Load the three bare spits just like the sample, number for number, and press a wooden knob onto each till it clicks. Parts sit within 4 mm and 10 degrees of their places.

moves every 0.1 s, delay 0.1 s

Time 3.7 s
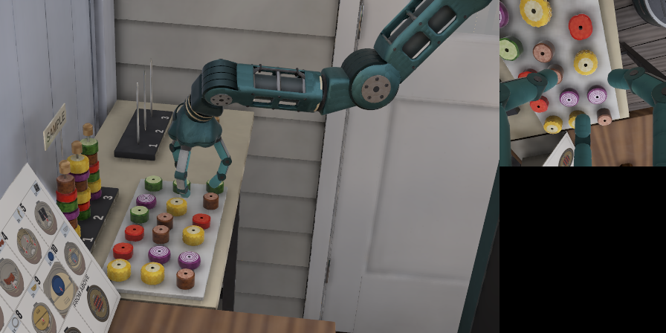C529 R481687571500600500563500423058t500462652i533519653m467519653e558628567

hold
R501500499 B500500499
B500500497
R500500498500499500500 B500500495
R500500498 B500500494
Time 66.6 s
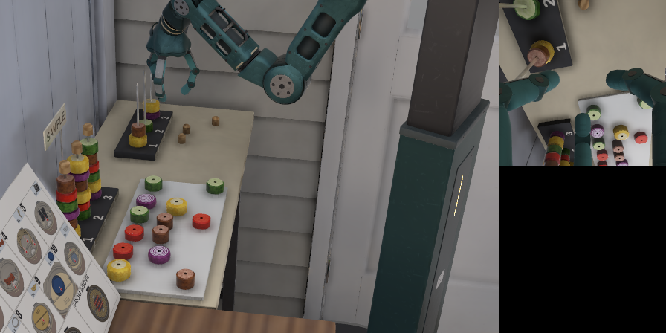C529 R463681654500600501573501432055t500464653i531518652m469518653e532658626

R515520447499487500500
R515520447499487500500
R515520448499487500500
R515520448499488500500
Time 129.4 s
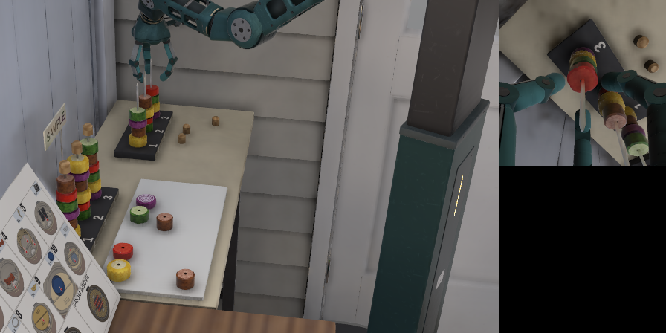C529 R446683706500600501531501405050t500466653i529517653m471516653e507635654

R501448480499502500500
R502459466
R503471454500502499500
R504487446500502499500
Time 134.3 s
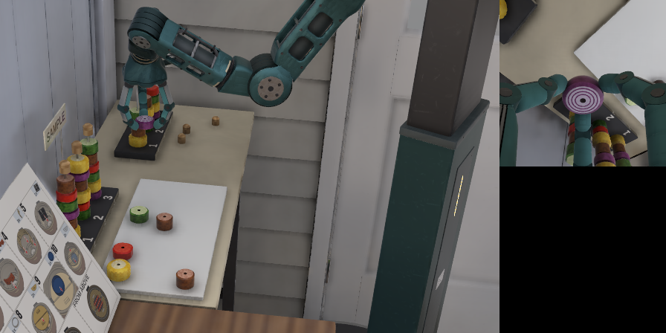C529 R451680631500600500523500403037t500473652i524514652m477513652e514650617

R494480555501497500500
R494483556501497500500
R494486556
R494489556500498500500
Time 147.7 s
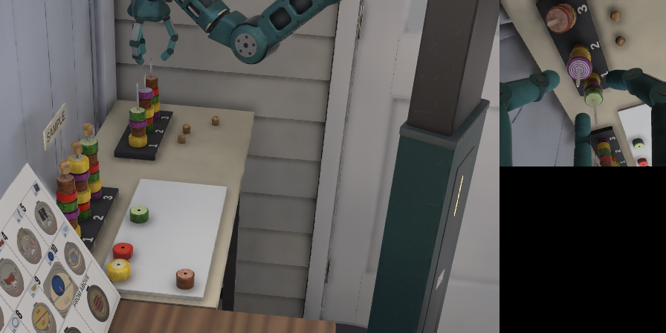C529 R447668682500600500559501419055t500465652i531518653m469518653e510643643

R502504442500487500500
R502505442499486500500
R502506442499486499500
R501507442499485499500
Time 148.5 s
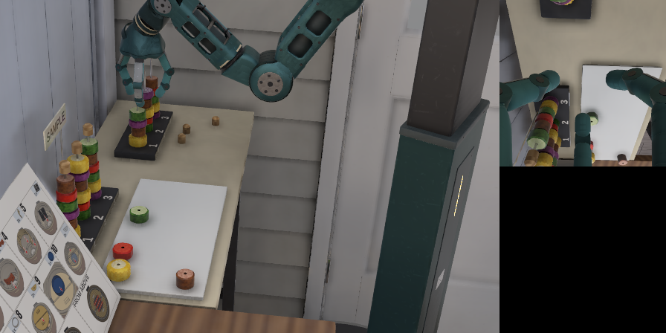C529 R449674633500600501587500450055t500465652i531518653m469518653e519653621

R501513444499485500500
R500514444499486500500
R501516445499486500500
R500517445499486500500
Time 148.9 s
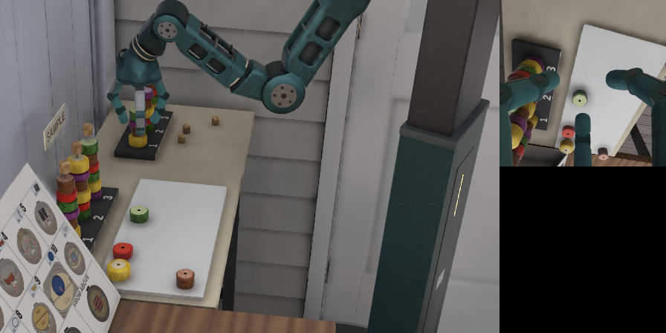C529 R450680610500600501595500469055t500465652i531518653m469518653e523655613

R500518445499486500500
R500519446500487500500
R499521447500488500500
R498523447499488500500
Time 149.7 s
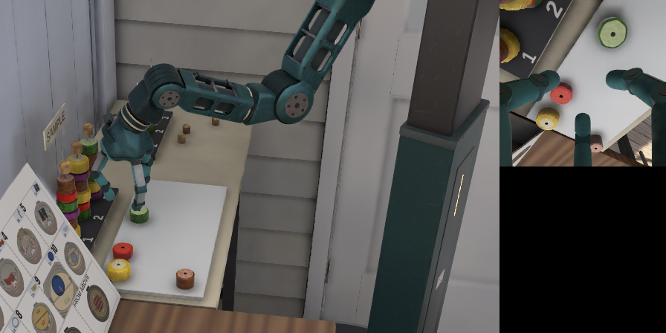C529 R450700566501600501600499504055t500465652i531518653m469518653e523652598

R497527465499494501500
R497520476499496501500
R499511488
hold
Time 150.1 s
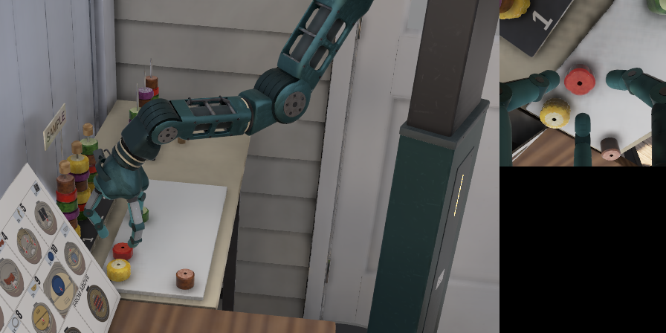C529 R449708555500600500599500510055t500465652i531518653m469518653e521650593

hold
R500500501500500500500
hold
R499500500
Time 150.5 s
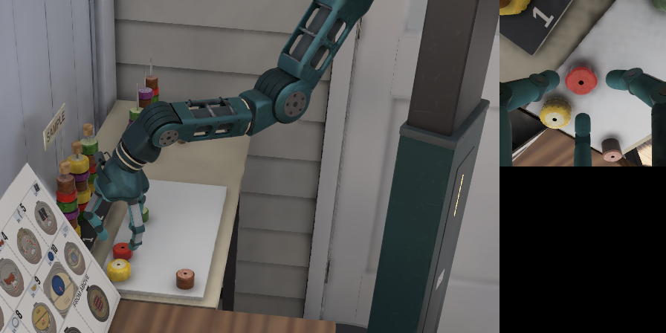C529 R449709555500600500599500510055t500465652i531518653m469518653e522650593

R499501500t500503500i497499500m503498500
R499510500t500505500i496497500m505497500
R500520500t500505500
R500521500t500505500i496497500m505497500
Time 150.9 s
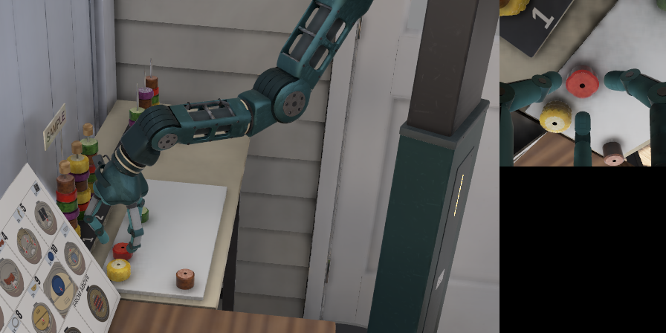C529 R449713555500600500599500510046t500469652i528516653m472516653e521649593

R500517500t500505500i496497500m505497500
R500509500t500505500i496497500m505497500
Rt500505500i496497500m505497500
R500501500t500505500i496497500m505497500
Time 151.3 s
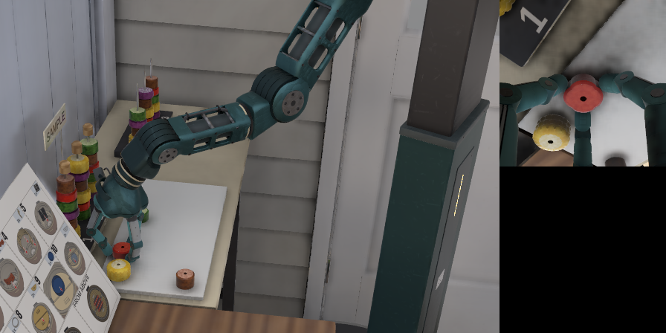C529 R449717555500600500599500510036t500474653i523514653m477513653e521649592

Rt500501499i498499499m503498499
Rt500504498i493496497m507496497
Rt500505497m508496496
R500499501
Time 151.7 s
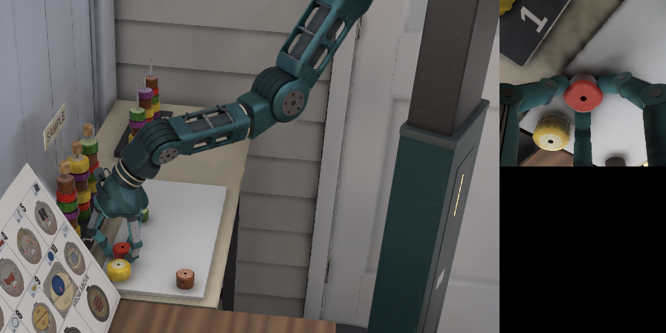C529 R449717555500600500599500510034t500475652i522513652m479512652e520649592

R500489501
R500475502t500504499i494497498m505497498
R499461509500502500500t500503499i496497498m504498498
R499455520500505500500
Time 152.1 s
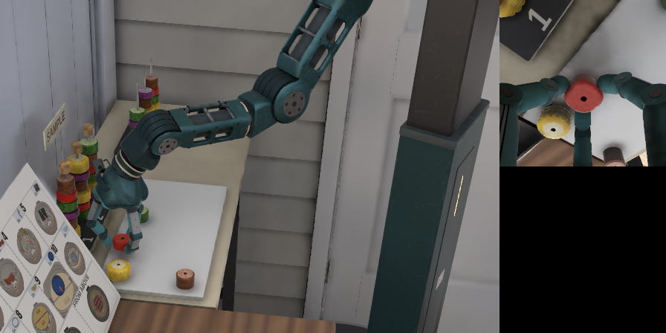C529 R448708556500600500600500509034t500475652i522513652m478512652e522650594

R499457532500508500500i495497498m505497498
R499463542500510499500t500504499i494496498m506497498
R498469548500511499500t500505499m507496498
R497473551501511500500
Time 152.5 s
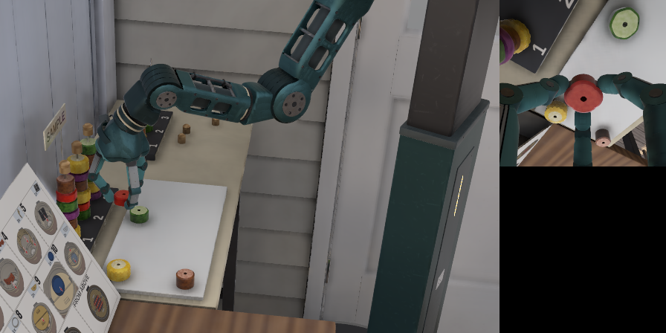C529 R448692572500600499600500496033t500475652i522513652m478512652e522652600

R497476552501512500500
R497478552501513499500
R498480553500514499500
R497481554500514500500
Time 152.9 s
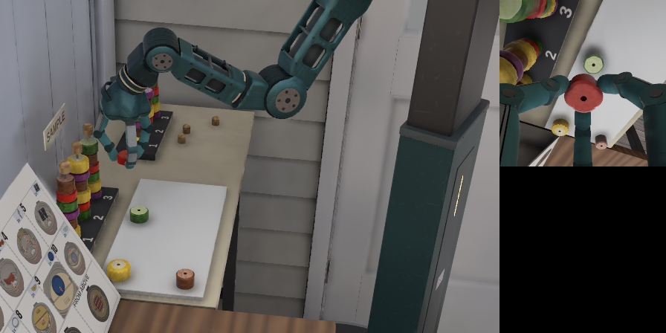C529 R446682594500600500597500478033t500475652i522513652m479512652e521653607

R498483555501514500500t500504499i495496498m505497498
R497484555501514500500t500503498i496497498m504498498
R497486555501514500500
R497487556500514500500i496497498
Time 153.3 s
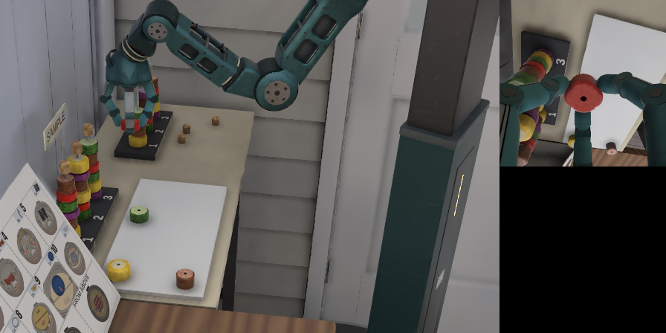C529 R445676617500600500591500458034t500475652i523513652m478513652e517652615

R498488556500514500500t500503499
R498490556501513499500
R497492556501512499500
R497493556501511500500
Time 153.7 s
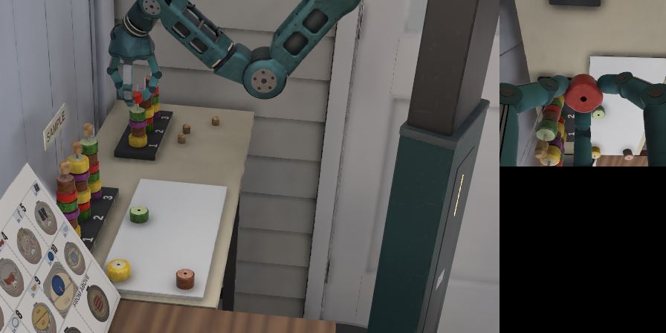C529 R443672641501600500581499442034t500475652i523513652m478513652e513649624

R497496556501510501500
R498500554500509500500
R499504544500506500500
R499506531501504500500i495496498m505497498
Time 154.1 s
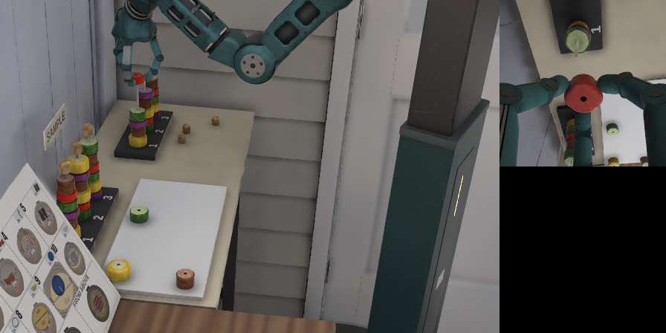C529 R442671662500600499573499432034t500475652i523513652m478513652e510646634

R499505515i495496498
Ri495496498
Rt500504499i495496498
hold
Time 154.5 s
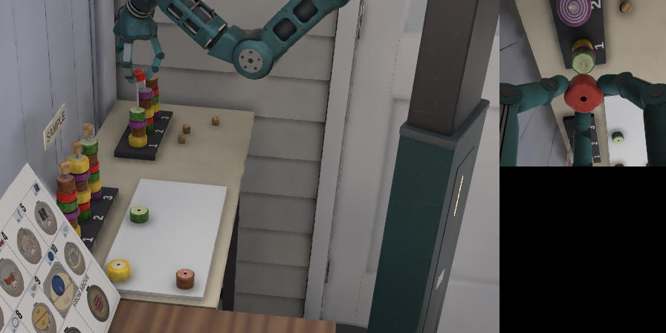C529 R442672666500600500572500431034t500475652i522513652m478512652e510645636

hold
hold
R500504500
R500507500
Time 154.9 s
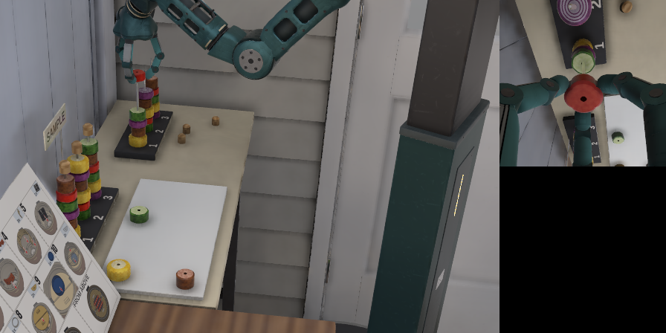C529 R442673666500600500572500431034t500475652i523513652m478512652e510645635

R501510500
R501511500
R500517501
R500523501
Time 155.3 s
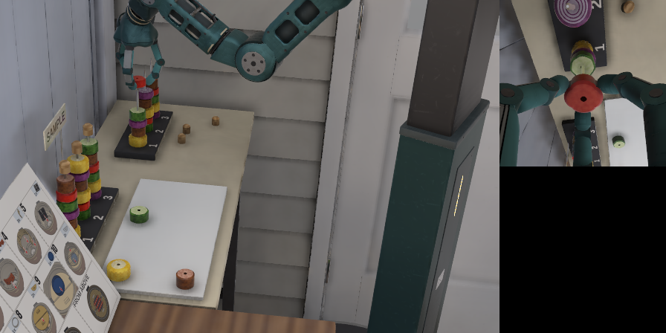C529 R442678666500600500572500431034t500475652i522513652m478512652e512647635

R500529500
R500531500
R500525500
R500517500
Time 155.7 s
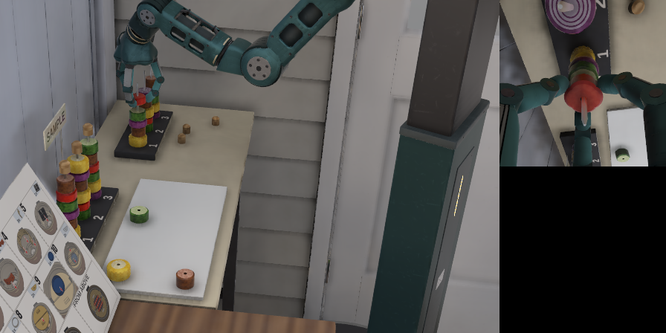C529 R442690666501600500572500431034t500475652i522513652m478512652e515649634

R500508500
hold
R500499500500500501500
hold
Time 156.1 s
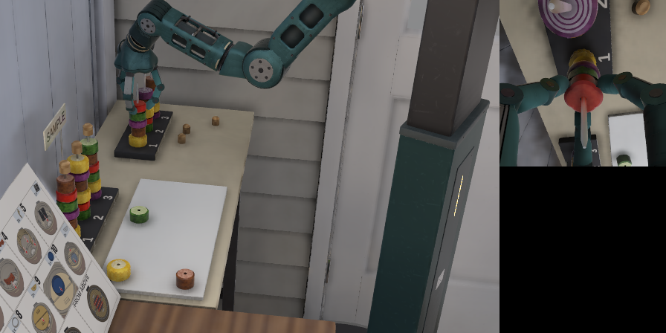C529 R442692666500600500572500431034t500475652i522513652m478512652e516649634

R500500500
Rt500503499i497497499m504498499
Rt500501500i499499500m501499500
Rt500499500i501500500m499500500
Rt500499500i501501500m499501500
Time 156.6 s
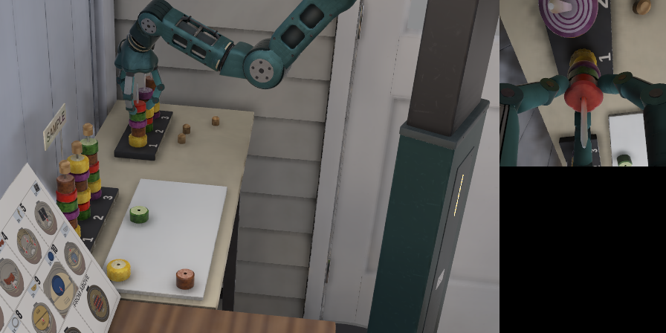C529 R442692666500600500572500431035t500475652i523513652m478513653e516650634

R501498501t500498500i502501500m498501500
R501488500t500497500i502501500m498501500
R501478497t500494500i505503500m495503500
R502478483500501500500t500492500i506503500m493504500
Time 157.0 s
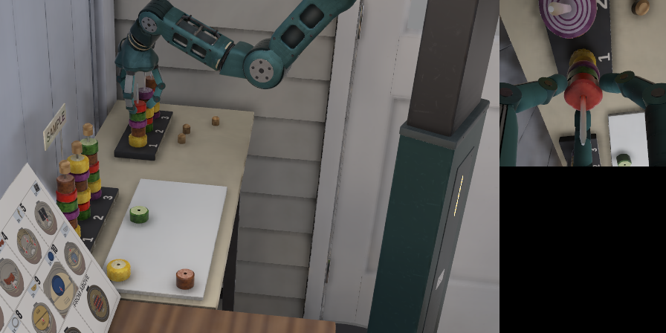C529 R442689666500600500572501431040t500472652i525515652m476514653e515649634

R504485467500503499500
R506497453500504499500
R506506447500504500500
R506513445500505500500t500499500
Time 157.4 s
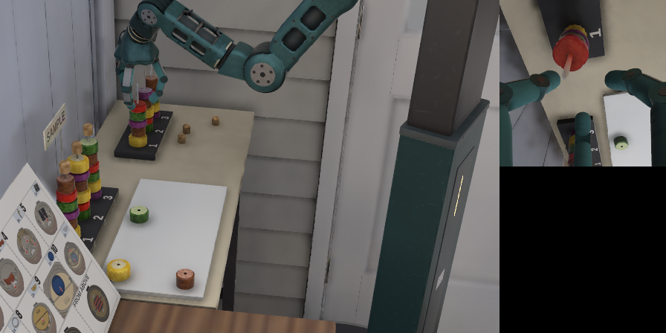C529 R444684652500600501569500428053t500465652i530517653m470518653e517652626

R506515446499505500500
R506517447499506499500
R506519448499506499500
R506520448500506500500
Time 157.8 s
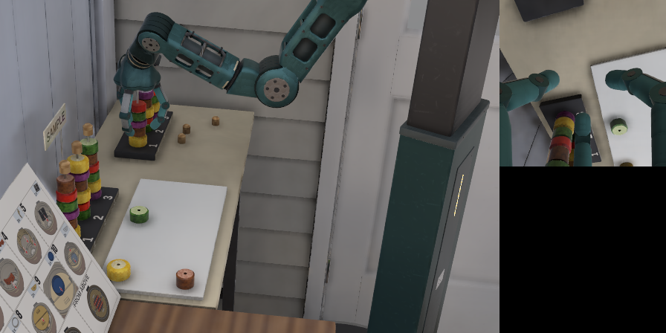C529 R447691629500600500563500422054t500464652i530518653m469518653e521654617

R506521448500505500500
R506522448500505500500
R506522448499505500500
R506523449499505500500
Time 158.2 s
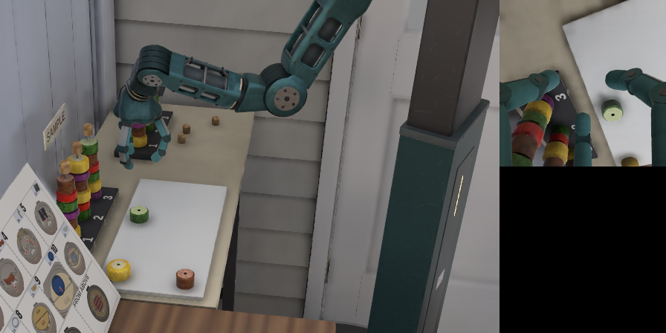C529 R450700607500600501557501418054t500464652i530518653m469518653e523654608

R505522452499504500500
R504519462500503500500
R503514473
R502507486
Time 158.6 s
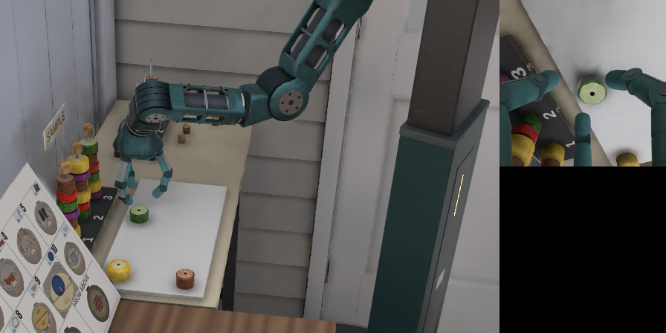C529 R452709589500600501553501415054t500464652i530518653m469518653e522652601

R500502495
R500500500
hold
R500501501t500503500i497499500m503498500
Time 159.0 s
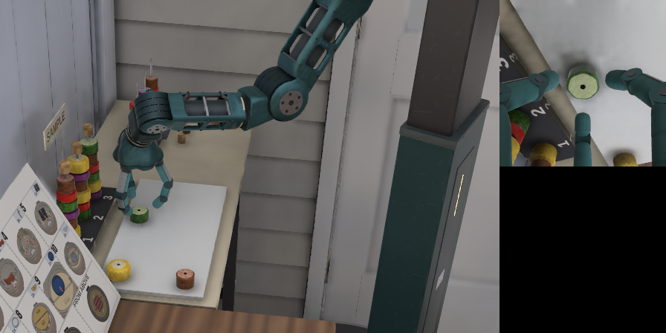C529 R453710587500600500553500415054t500464652i530518653m469518653e522652600

R500508500t500505500i496497500m505497500
R500516500t500505500
R500517500t500505500i496497500m505497500
R500513500t500505500i496497500m505497500
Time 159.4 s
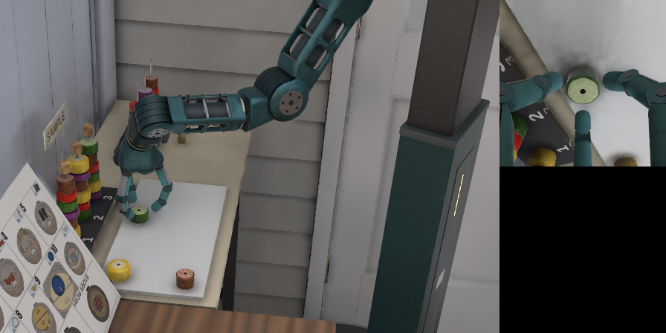C529 R453714587500600500553500415045t500469652i527515653m474515653e521652600

R500507500t500505500i496497500m505497500
Rt500505500i496497500m505497500
Rt500505500i496497500m505497500
Rt500502499i497498498m504498498
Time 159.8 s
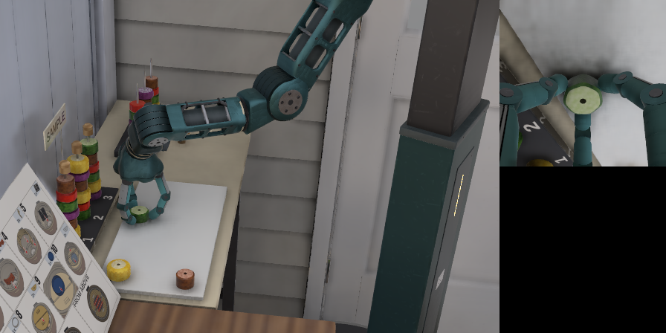C529 R453716587500600500553500415035t500474653i523513653m478513653e521652600

Rt500505498i493496497m508496496
hold
R500498500t500505498
R500488500
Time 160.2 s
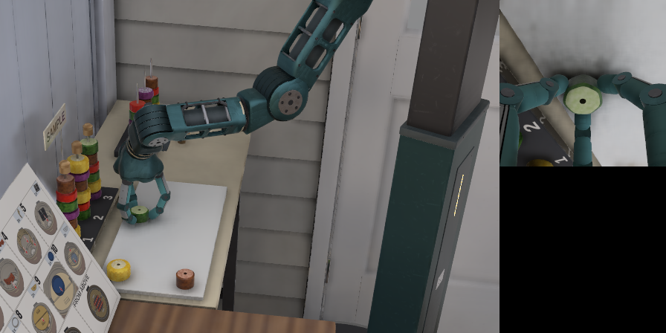C529 R453716587500600500553500415033t500475652i522513652m479512652e521652600

R500475501500501500500
R499462507
R499454515
R499454527
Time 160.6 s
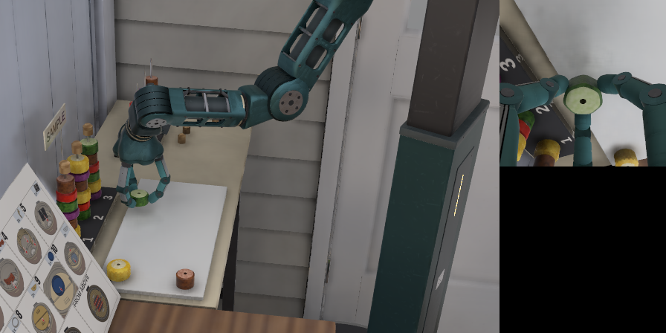C529 R452702590499600500552500414033t500475652i522513652m479512652e522652602

R499459537
R498465544
R498470548
R498474550
